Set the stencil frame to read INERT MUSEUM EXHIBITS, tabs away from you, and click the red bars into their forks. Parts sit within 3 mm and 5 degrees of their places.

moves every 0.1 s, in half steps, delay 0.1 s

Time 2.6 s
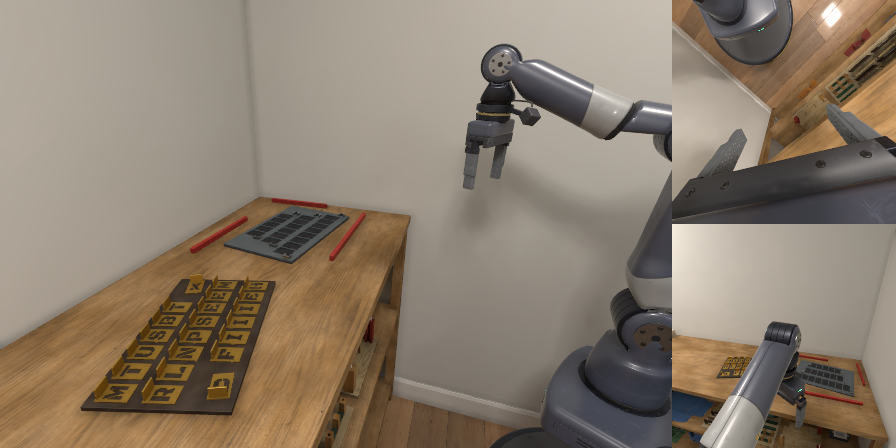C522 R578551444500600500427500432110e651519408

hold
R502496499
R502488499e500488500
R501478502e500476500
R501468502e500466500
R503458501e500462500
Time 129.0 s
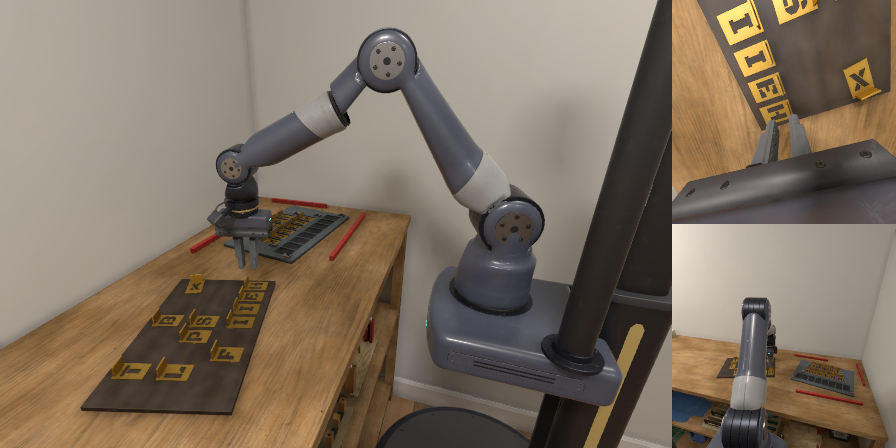C522 R450598427500600501400500505017e521492422

R493518452
R496518473498498501500
R499510489
R502502499
R503498501500500500500
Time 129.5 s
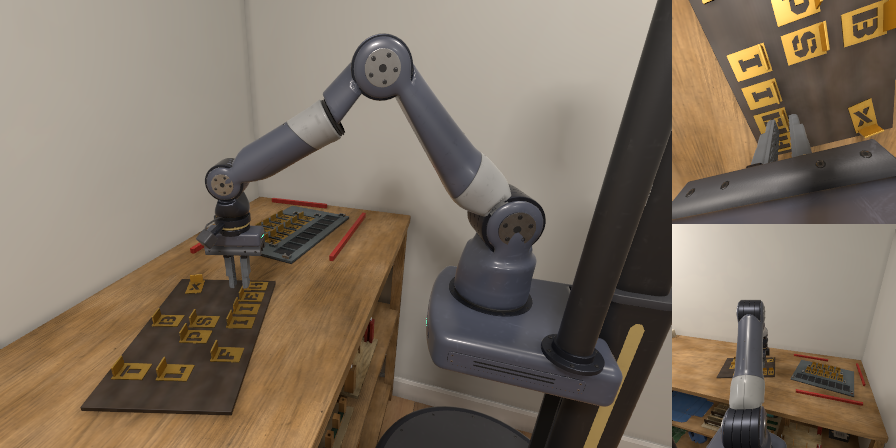C522 R449602419499600500400499502017e519494419

hold
R503500501
R501512502
R501524502
R501524502
R503518501501500502483
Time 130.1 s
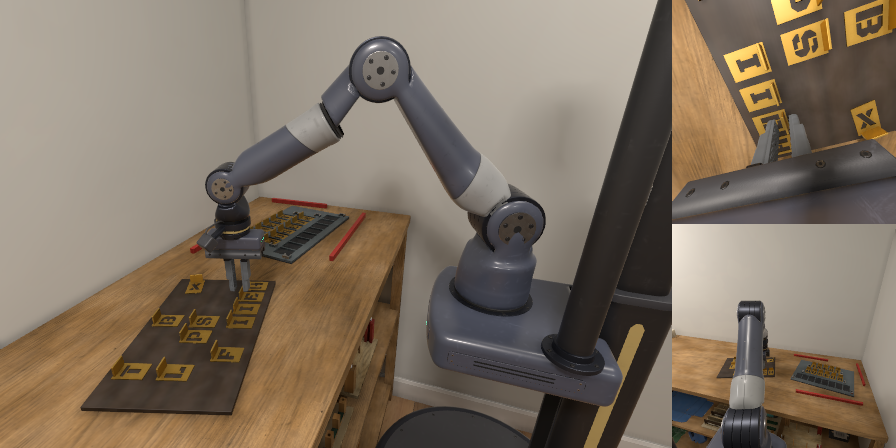C522 R448605420500600500400500502017e517495419

R503510501
hold
hold
hold
hold
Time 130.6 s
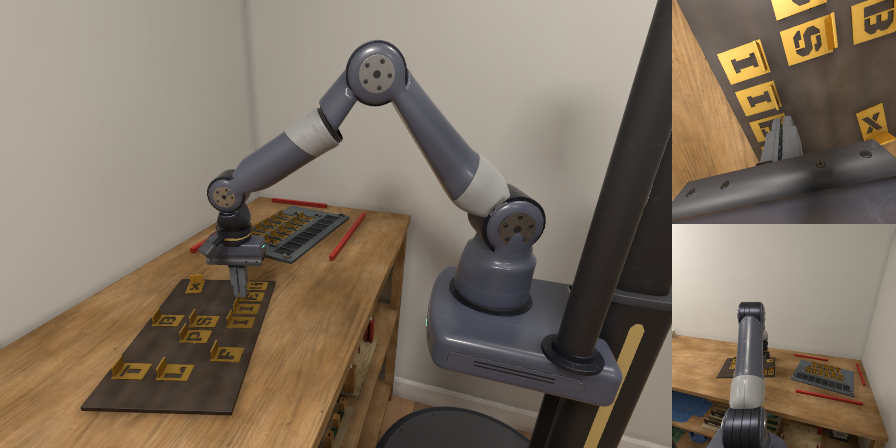C522 R448608420499600501400499502002e516496419

hold
hold
hold
R502500504
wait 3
R503476501
R504454505
R507448519500504500500
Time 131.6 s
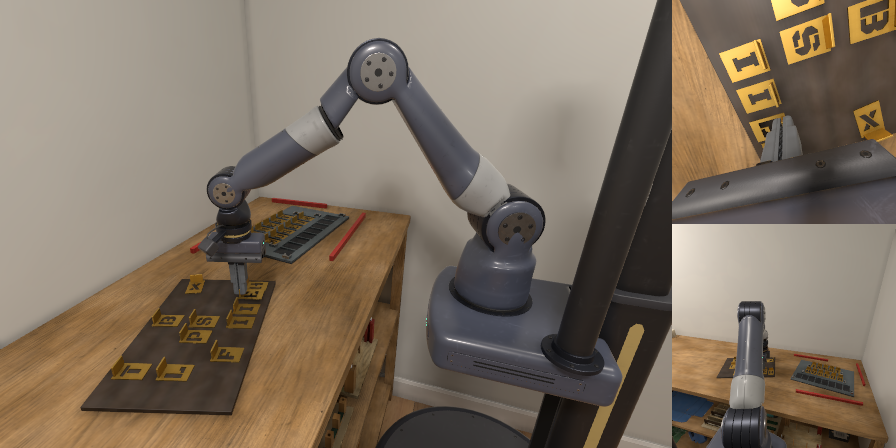C522 R448604420499600501400499502002e517496419

R508460540499508498500
R513474569500514500500
R519484591500520500500
R521492601500522500500
R521498601500522500500
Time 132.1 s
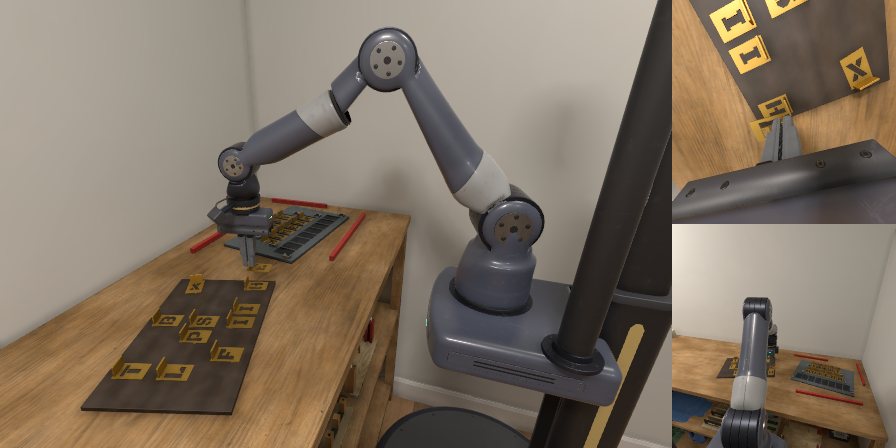C522 R451597436499600500401499514002e522491425

R521500601502522499500
R521500601502522499500
R520500599500522500500
R519504597500520500500
R517512587503518501500
